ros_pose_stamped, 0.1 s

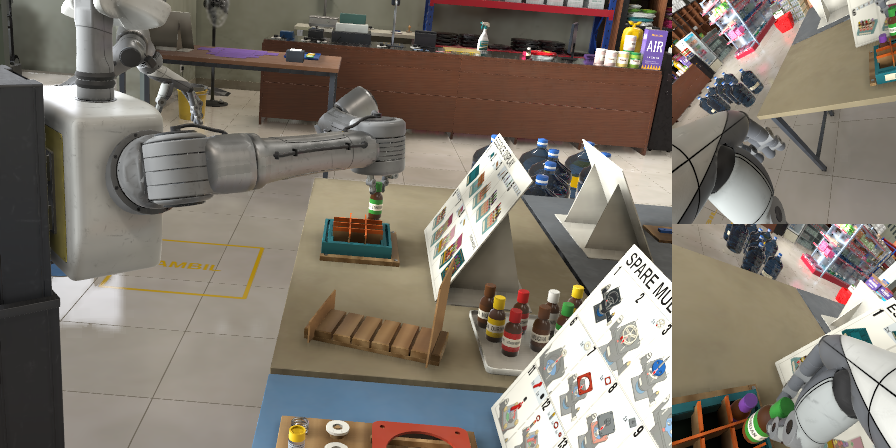R 772 66 152, 0 0 -100, 100 9 0, 6, tips 16 35 134, 17 67 136, 7 48 68, -11 47 60. L 453 500 246, 0 0 -100, -100 0 0, 104, tips 9 10 133, 25 -112 135, 7 -113 135, -11 -113 131. Base. Camera -430 -1271 655, 60 74 -32, 79 -61 7
right_pose: {position: {x: 0.7725, y: 0.0662, z: 0.1522}, orientation: {x: 0.673, y: 0.739, z: 0.000, w: 0.000}}
right_gripper: {position: 0.0061}
right_thumb: {thumb_x: 0.0160, thumb_y: 0.0351, thumb_z: 0.1343}
right_index: {index_x: 0.0165, index_y: 0.0665, index_z: 0.1356}
right_middle: {middle_x: 0.0068, middle_y: 0.0481, middle_z: 0.0681}
right_ring: {ring_x: -0.0107, ring_y: 0.0469, ring_z: 0.0600}
left_pose: {position: {x: 0.4533, y: 0.5005, z: 0.2462}, orientation: {x: 0.707, y: -0.707, z: 0.000, w: 0.001}}
left_gripper: {position: 0.1037}
left_thumb: {thumb_x: 0.0088, thumb_y: 0.0099, thumb_z: 0.1331}
left_index: {index_x: 0.0249, index_y: -0.1125, index_z: 0.1348}
left_middle: {middle_x: 0.0065, middle_y: -0.1126, middle_z: 0.1353}
left_ring: {ring_x: -0.0113, ring_y: -0.1132, ring_z: 0.1313}
base: {forward: 0.0000, left: 0.0000, turn_left: 0.000}

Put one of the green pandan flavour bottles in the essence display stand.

right_pose: {position: {x: 0.7699, y: 0.0656, z: 0.1451}, orientation: {x: 0.673, y: 0.739, z: 0.008, w: 0.004}}
right_gripper: {position: 0.0000}
right_thumb: {thumb_x: 0.0169, thumb_y: 0.0505, thumb_z: 0.1294}
right_index: {index_x: 0.0185, index_y: 0.0522, index_z: 0.1310}
right_middle: {middle_x: 0.0066, middle_y: 0.0481, middle_z: 0.0689}
right_ring: {ring_x: -0.0107, ring_y: 0.0470, ring_z: 0.0600}
left_pose: {position: {x: 0.4534, y: 0.5001, z: 0.2464}, orientation: {x: 0.707, y: -0.707, z: 0.000, w: 0.001}}
